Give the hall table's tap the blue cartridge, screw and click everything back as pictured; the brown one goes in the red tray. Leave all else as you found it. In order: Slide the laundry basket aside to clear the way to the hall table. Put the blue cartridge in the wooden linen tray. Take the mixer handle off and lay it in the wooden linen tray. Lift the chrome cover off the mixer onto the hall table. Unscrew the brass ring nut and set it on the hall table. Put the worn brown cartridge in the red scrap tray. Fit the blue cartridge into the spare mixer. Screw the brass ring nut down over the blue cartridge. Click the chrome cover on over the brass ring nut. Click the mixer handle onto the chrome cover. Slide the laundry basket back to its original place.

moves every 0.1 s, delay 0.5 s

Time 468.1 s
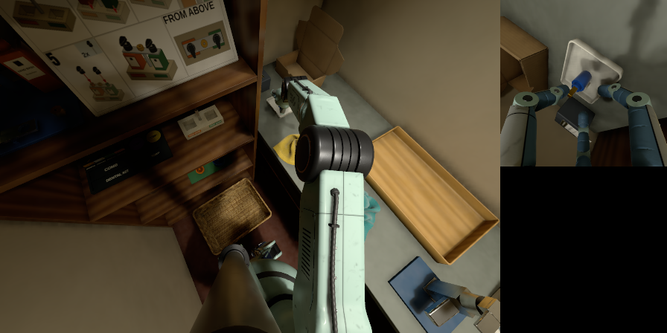C569 R534657396502583556412528461050t500467647i528516646m471516646e533568283 E562569

R501511507t500496502
R501506504t500495502
Rt500498500
Rm499501500
Rt500506500i497498501m505498500
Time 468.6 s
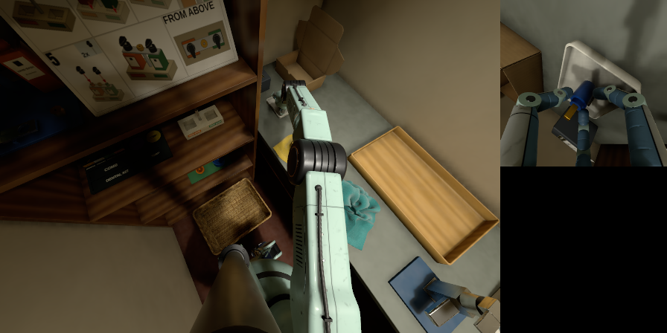C569 R536668404502583555412527461032t500474645i520511644m480512644e533585286 E562569

Rt500505500
R500501500t500505500i496498500m505497500
Rt500505500i495498500m505497500
Rt500505500i495498500m505497500
Rt500505500i496497500m505497500
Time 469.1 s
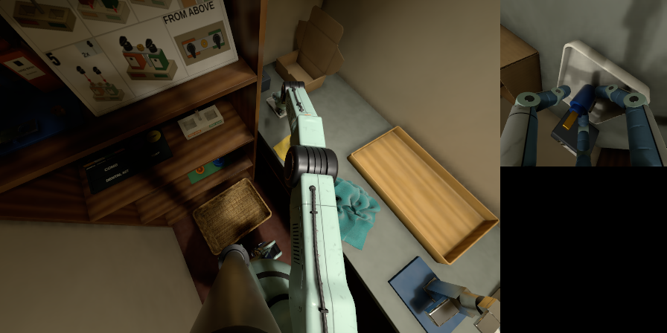C569 R536670405502583556412528461044t500469647i525514646m473515647e533593287 E562569

Rt500504498i495497497m506497497
Rt500510495i488493493m513492493
Rt500515492i481489489m520488488
Rt500516493
Rm520488488
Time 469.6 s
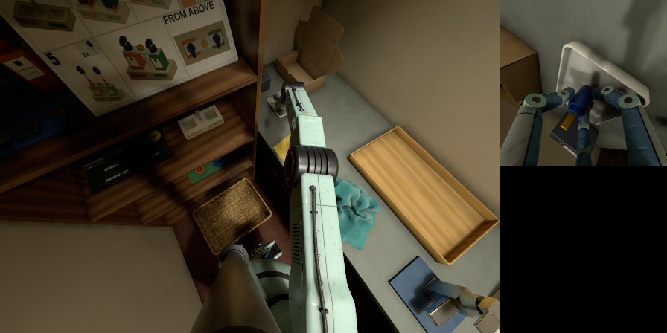C569 R536670405502583556412528461031t500477647i520512647m480512647e533593287 E562569

hold
hold
Rm519487489
hold
hold
